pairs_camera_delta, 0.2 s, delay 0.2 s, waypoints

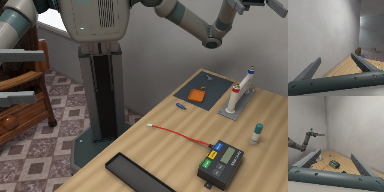R -234 -45 515, 98 -4 18, 15 69 -70, 128. L 376 -269 766, 2 65 -76, -100 -5 -6, 128. Camera 728, 0 -81 -59

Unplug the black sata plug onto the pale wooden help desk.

R: position x=+0 y=+0 z=-1 rotation rx=-0.1 ry=+0.0 rz=-0.1 | L: position x=+10 y=+14 z=-1 rotation rx=-0.1 ry=+0.0 rz=-0.1 grip=-10
